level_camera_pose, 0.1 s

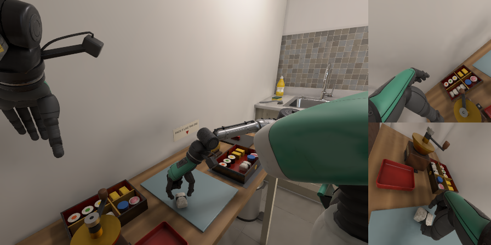R -33 441 480, 1 100 0, -98 1 -17, 28, tips 15 17 124, 15 77 125, 6 44 74, -10 40 66, -21 39 59. L -267 140 312, -1 100 1, 66 1 -75, 96, tips 15 12 123, 21 -106 124, 4 -106 125, -13 -107 122, -28 -104 102. Camera 488, -2 34 94, 100 5 0
R492610370501600500402501483028t500500500i500500500m500500500r500500500l500500500 L433535328499600501566501425096t500500500i500500500m500500500r500500500l500500500

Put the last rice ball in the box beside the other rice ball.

R492614370501600500402501483028r500500499l501500499
